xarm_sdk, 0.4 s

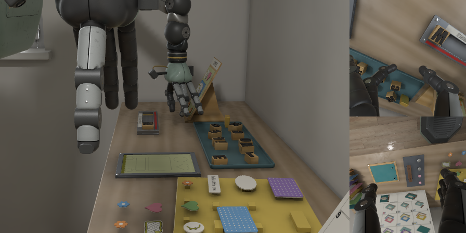R 366 -481 291, 0 0 -100, 0 100 0, 126, tips 0 -75 145, 23 74 147, 0 74 147, -23 74 147. L 458 347 83, 1 -3 -100, -45 89 -3, 45, tips 0 33 144, 23 -103 129, 0 -31 146, -23 -102 129. Base. Camera 434 -887 398, 1 96 -26, 100 -1 1
right.set_servo_cartesian([365.7, -481.3, 291.5, 179.9, -0.1, -180.0])
right.set_gripper_position(850)
right.move_thumb(0.0, -75.3, 145.1)
right.move_index(23.0, 73.6, 146.7)
right.move_middle(0.0, 73.6, 146.7)
right.move_ring(-23.0, 73.6, 146.7)
left.set_servo_cartesian([458.3, 347.0, 83.4, -178.5, -0.2, -153.1])
left.set_gripper_position(306)
left.move_thumb(0.0, 32.5, 144.5)
left.move_index(23.0, -102.6, 129.2)
left.move_middle(0.0, -30.6, 146.5)
left.move_ring(-23.0, -102.2, 129.2)
base.move(0.0, 0.0, 0.0)

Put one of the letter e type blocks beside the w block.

right.set_servo_cartesian([365.8, -481.3, 291.3, 179.9, -0.1, -180.0])
left.set_servo_cartesian([511.1, 326.9, 82.3, -178.1, -0.7, -191.2])
left.set_gripper_position(309)
left.move_thumb(0.0, 32.9, 144.5)
left.move_index(23.0, -102.3, 129.4)
left.move_middle(0.0, -30.7, 146.4)
left.move_ring(-23.0, -101.7, 129.9)
base.move(0.0, 0.1, 0.0)
